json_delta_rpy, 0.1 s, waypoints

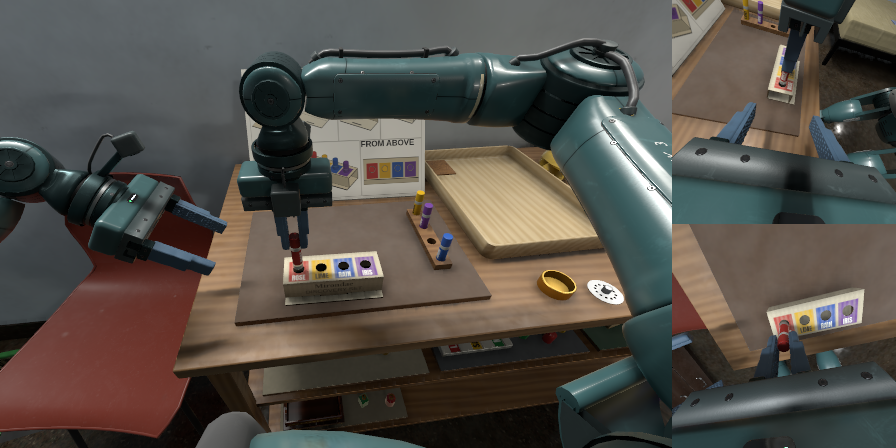R 425 -63 118, 0 0 -100, -22 -98 0, 15. L 444 53 125, -17 -78 -60, -98 20 2, 75. Base. Head -18 40. Camera 110 -26 409, 73 -24 -64, -31 -95 0

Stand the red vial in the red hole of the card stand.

{"right": {"position": {"x": -0.2, "y": -0.4, "z": -3.5}, "rotation": {"roll": -0.4, "pitch": 0.2, "yaw": 0.0}, "grip": 0.09}, "left": {"position": {"x": -0.2, "y": -0.2, "z": -0.2}, "rotation": {"roll": 0.4, "pitch": -0.8, "yaw": 0.0}}, "base": {"forward": 0.2, "left": 0.0, "turn_left": 0.0}, "head": {"pan": 0.1, "tilt": 0.0}}
